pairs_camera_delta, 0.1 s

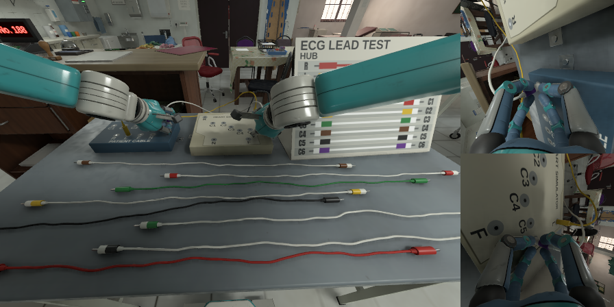R 97 -83 467, -3 -1 100, 76 -64 2, 15, tips 0 -13 122, 16 0 122, 0 15 122, -11 0 121. L -203 -99 487, 10 0 99, 58 82 -6, 14, tips 0 12 121, 16 0 122, 0 -15 122, -12 0 121. Base. Head -2 41. Camera 1150, 0 -75 -66

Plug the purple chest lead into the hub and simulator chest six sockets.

R: position x=+1 y=-3 z=-6 rotation rx=-0.1 ry=+0.0 rz=+0.1 grip=+12 thumb thumb_x=+0 thumb_y=-6 thumb_z=+1 index index_x=+7 index_y=+0 index_z=+1 middle middle_x=+0 middle_y=+6 middle_z=+1 ring ring_x=-10 ring_y=+0 ring_z=+2 | L: position x=+0 y=-3 z=-6 rotation rx=-0.1 ry=+0.0 rz=+0.0 grip=+14 thumb thumb_x=+0 thumb_y=+8 thumb_z=+2 index index_x=+5 index_y=+0 index_z=+2 middle middle_x=+0 middle_y=-6 middle_z=+2 ring ring_x=-7 ring_y=+0 ring_z=+1 | base forward=+0 left=+0 turn_left=+0.0 | head pan=+0.1 tilt=+0.0
